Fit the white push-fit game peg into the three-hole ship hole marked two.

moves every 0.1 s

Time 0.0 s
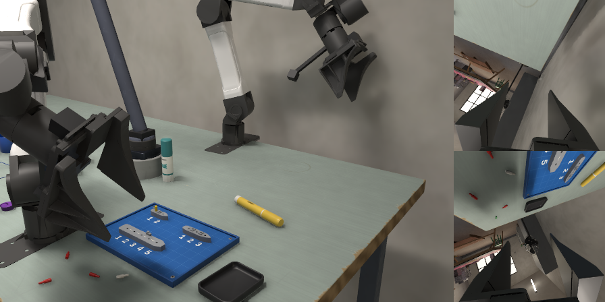C519 R470564368582555481540470586075 L572552491538574444563523574075

R500500500500500500460
R499500501499498501460
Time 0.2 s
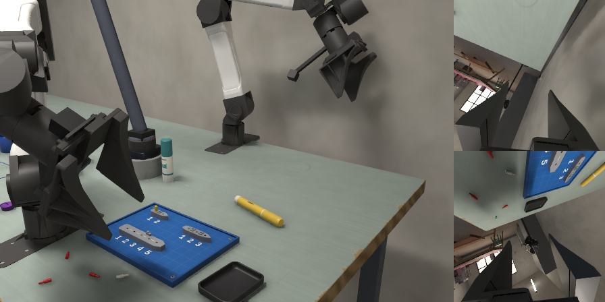C519 R470564368582555481540470586060 L572552491538574444563523574075

R499501502498494503460
R498503504497489505469
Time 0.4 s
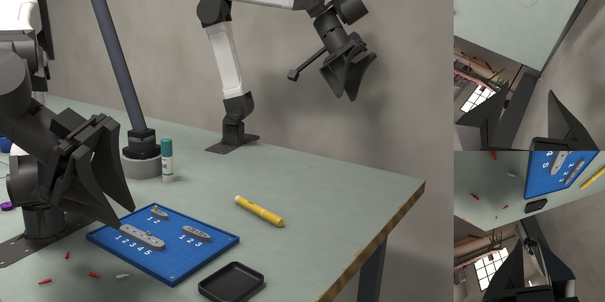C519 R470564368581555482539471588031 L572552491538574444563523574075

R496505504495484507500
R495508506494481508500
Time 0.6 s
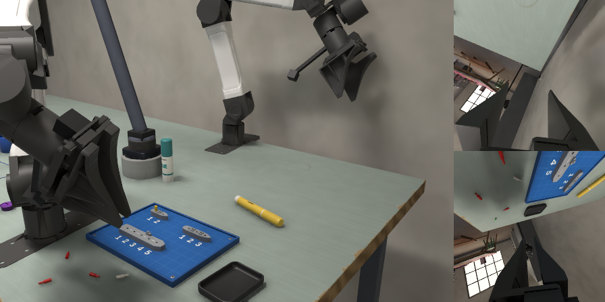C519 R469566369580559489530476592018 L572552491538574444563523574075

R494511507494480509500
R494513509494479509500
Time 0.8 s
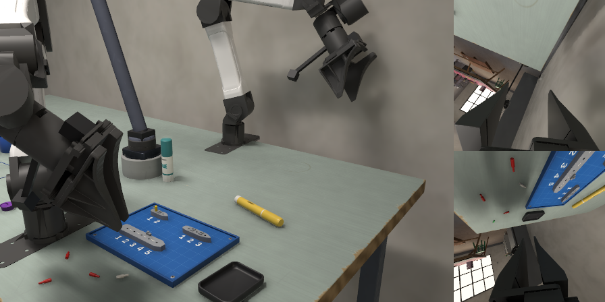C519 R468568370577563496520481596018 L572552491538574444563523574075

R493515509493479509500
R493518508493479509500
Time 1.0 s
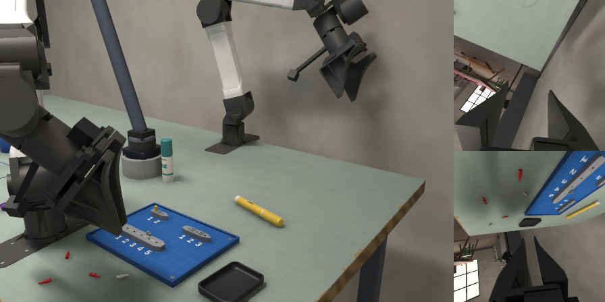C519 R467570372575566502512484598018 L572552491538574444563523574075

R493520508493479510500
R494522507493479510500
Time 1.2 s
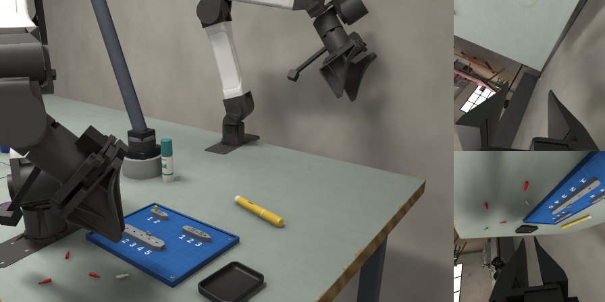C519 R465574373569572509497489599018 L572552491538574444563523574075

R495523508493479509500
R496524507494481509500
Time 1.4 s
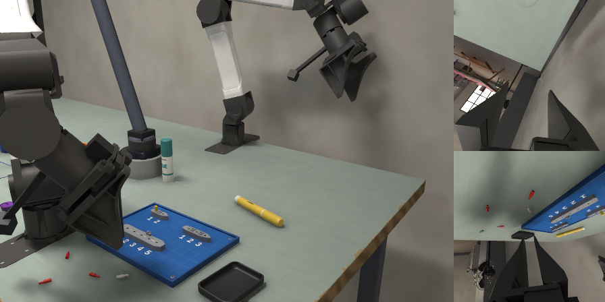C519 R465577374565574513489493599018 L572552491538574444563523574075

R496524508495483508500
R497520505496487507500
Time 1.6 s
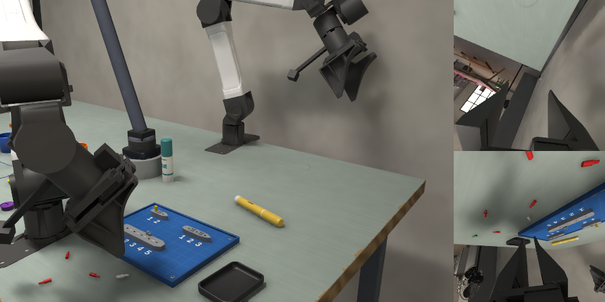C519 R464581375560578517479495598018 L572552491538574444563523574075

R497514503497491505500
R498509501
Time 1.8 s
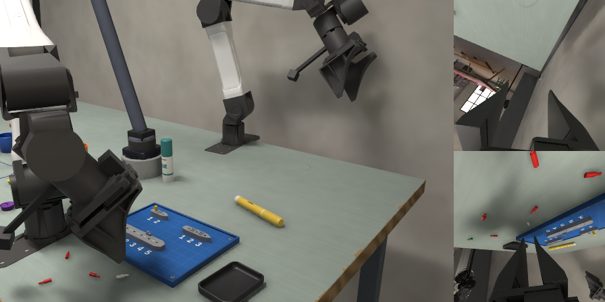C519 R464584376556581519472496596018 L572552491538574444563523574075

R499505501499497501500
hold
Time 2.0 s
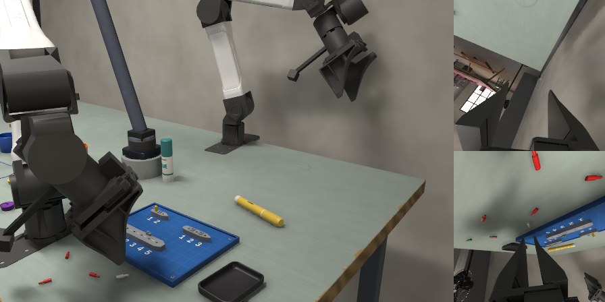C519 R464584376556581520471497596018 L572552491538574444563523574075

hold
R499507500
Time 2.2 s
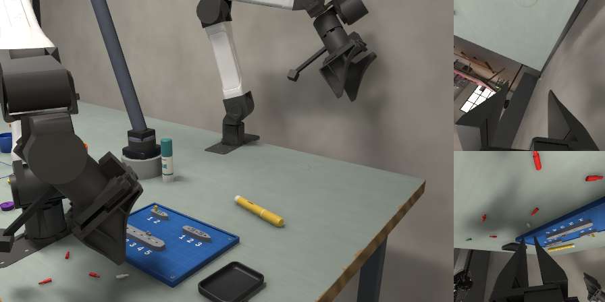C519 R464584376556581519471497596018 L572552491538574444563523574075

R498513500
R498518501501499501500
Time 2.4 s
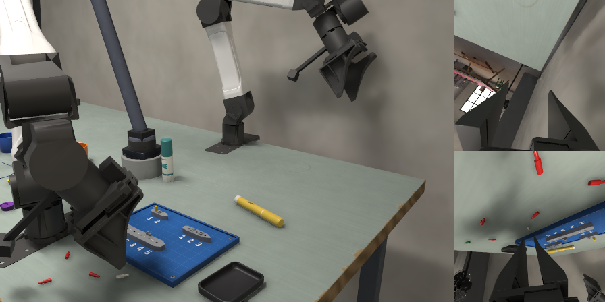C519 R463587376555581520471497596018 L572552491538574444563523574075

R497519501
R498515500
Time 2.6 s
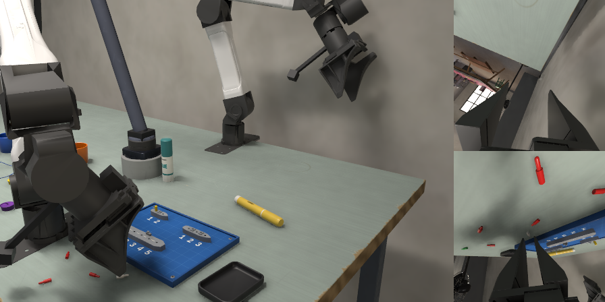C519 R463589376555581521470496595018 L572552491538574444563523574075

R498511500
hold
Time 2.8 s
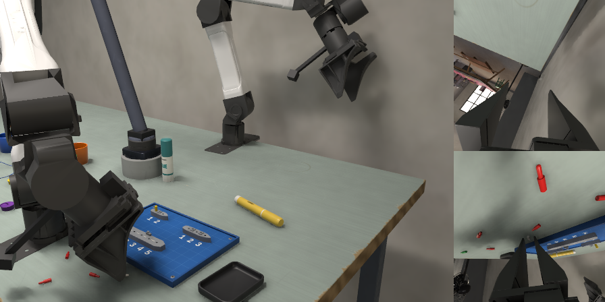C519 R463591376555581521470496595018 L572552491538574444563523574075

hold
R499503500
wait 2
R499502499
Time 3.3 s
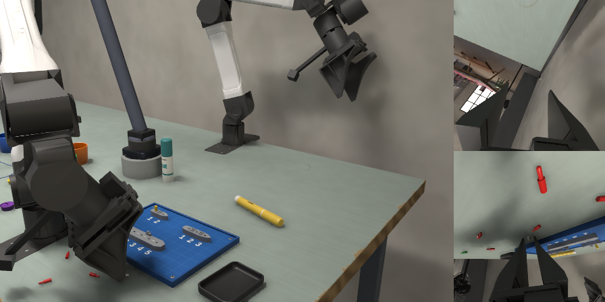C519 R463591376555581521470496595018 L572552491538574444563523574075

R499501499500500500482
hold
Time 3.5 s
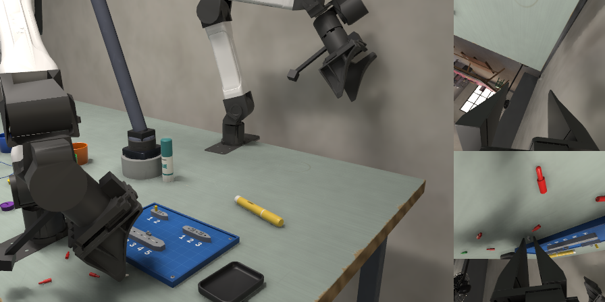C519 R463591376555581521470496595005 L572552491538574444563523574075

hold
R499501499
hold
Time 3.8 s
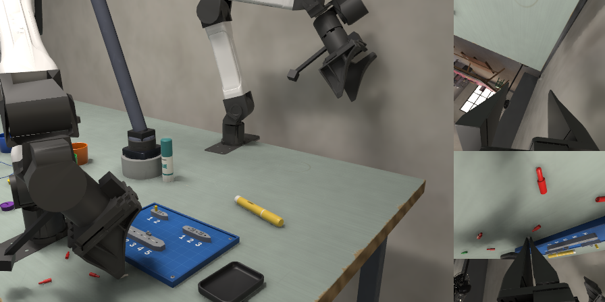C519 R463591376555581521470496595004 L572552491538574444563523574075

hold
R500492500499499502500
R501483501498498504500
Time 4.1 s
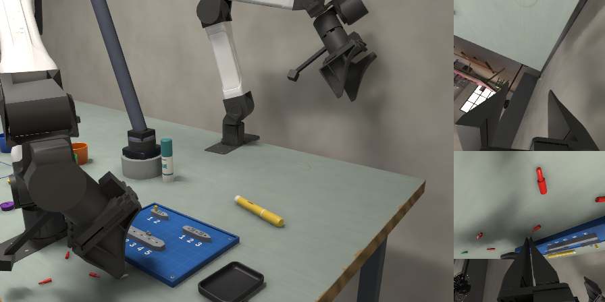C519 R463591376555581521470496595004 L572552491538574444563523574075

R505476503494496508500
R509474505490493512500
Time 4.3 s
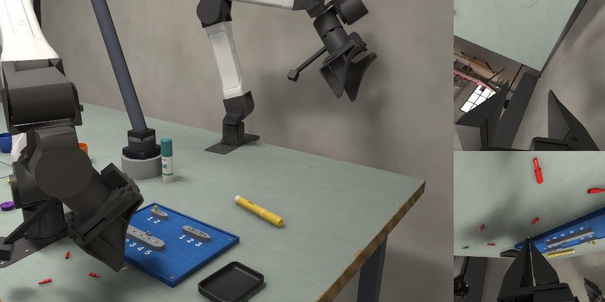C519 R463587377551583520469497595004 L572552491538574444563523574075

R511476509488491515500
R512478511488491516500
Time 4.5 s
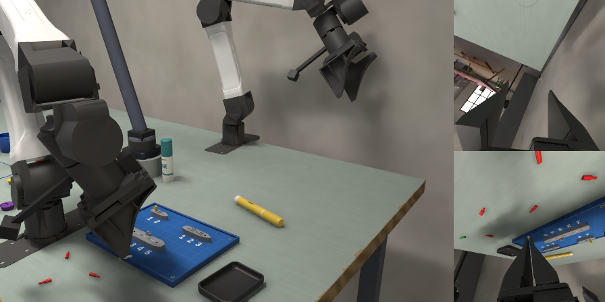C519 R465583378543589517464500593004 L572552491538574444563523574075

R514482514488491516500
R515484515488491516500
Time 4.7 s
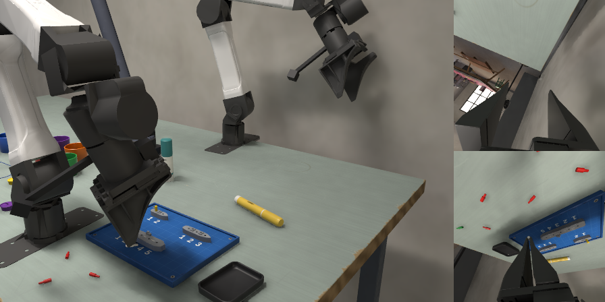C519 R467580380534593512458503591004 L572552491538574444563523574075

R516488516488491516500
R517490517488491516500
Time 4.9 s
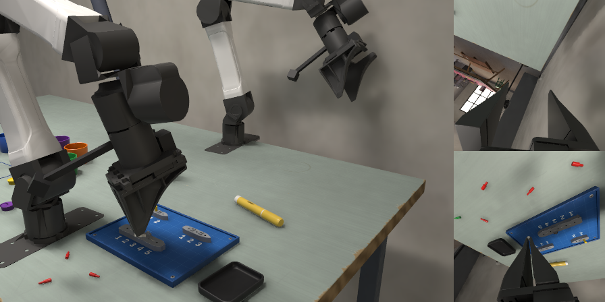C519 R470578383524597507453505588004 L572552491538574444563523574075

R518493518488491516500
R519495519488491516500
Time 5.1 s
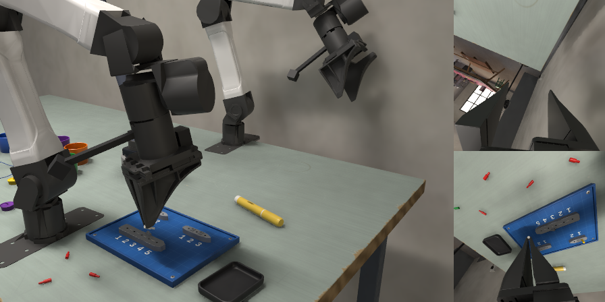C519 R473576386515599501448507585004 L572552491538574444563523574075

R520498519488491516500
R521500519487490517500
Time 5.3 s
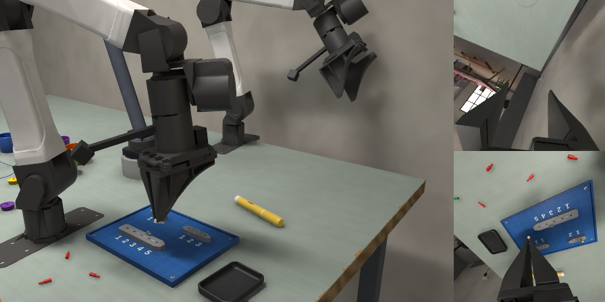C519 R475576388508600496444508583004 L572552491538574444563523574075

R521503520487490516500
R520505520487490516500
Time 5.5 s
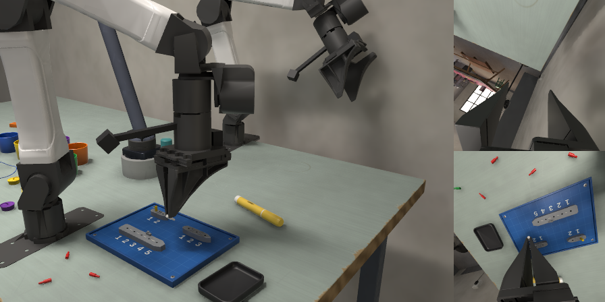C519 R480576392497599487437508577004 L572552491538574444563523574075

R518508519488491516500
R517510517488491516500
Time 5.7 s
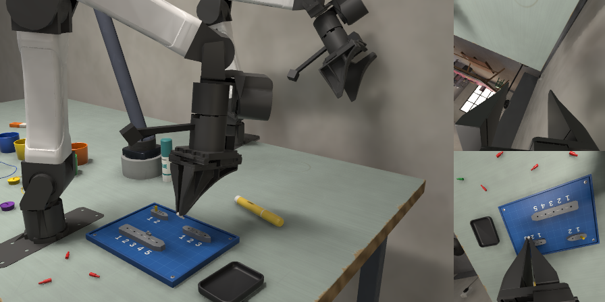C519 R482577395491598481433508574004 L572552491538574444563523574075

R514511514489492515500
R511512511491493512500
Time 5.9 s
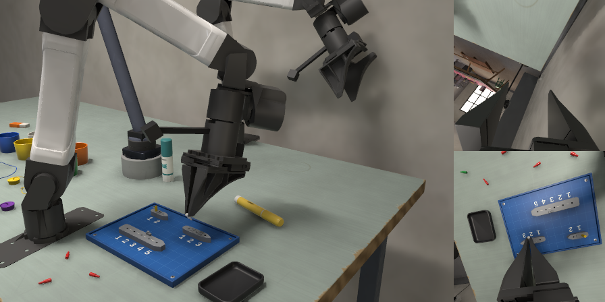C519 R485579398483595474429506570004 L572552491538574444563523574075

R507510507493495509500
R504507503495496506500
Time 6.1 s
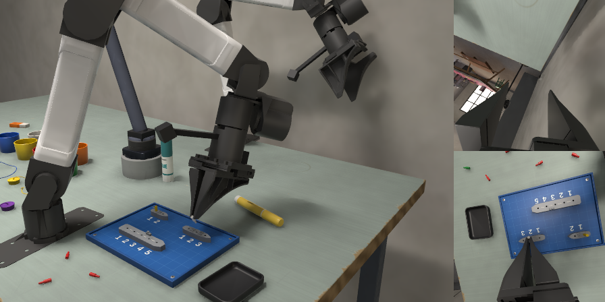C519 R487581400477592467425505566004 L572552491538574444563523574075

R502504501
hold
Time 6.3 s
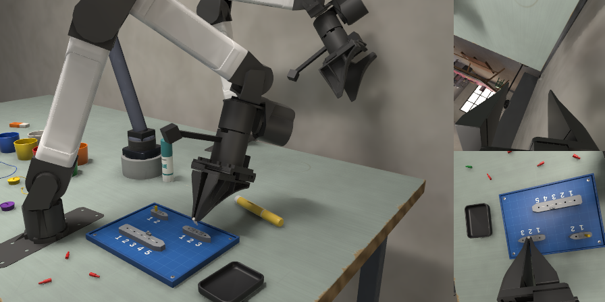C519 R487582400475590465424504565004 L572552491538574444563523574075

hold
hold
R499504501499500502500
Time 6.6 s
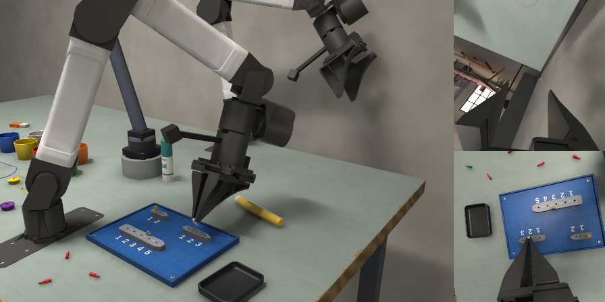C519 R487582400475590465424504565004 L572552491538574444563523574075

R499508501
R498509501500500502500
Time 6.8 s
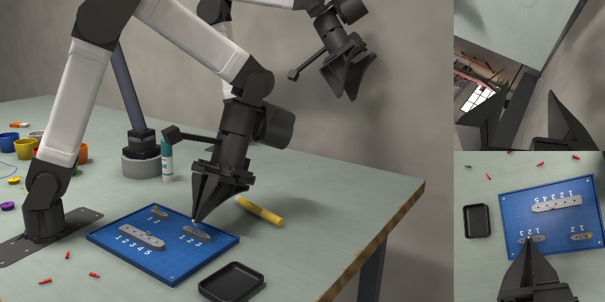C519 R487583400474590465424504565004 L572552491538574444563523574075

R499507501
R499505501500500501500
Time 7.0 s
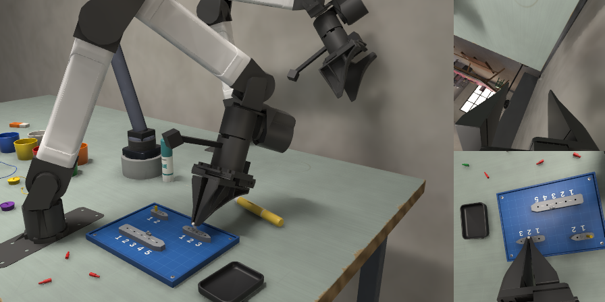C519 R487584400474590465424503565004 L572552491538574444563523574075

hold
hold
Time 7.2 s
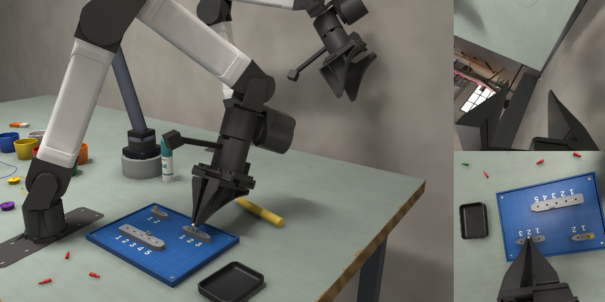C519 R487585400473590465424503565004 L572552491538574444563523574075

R499502501
R499502501500500501509
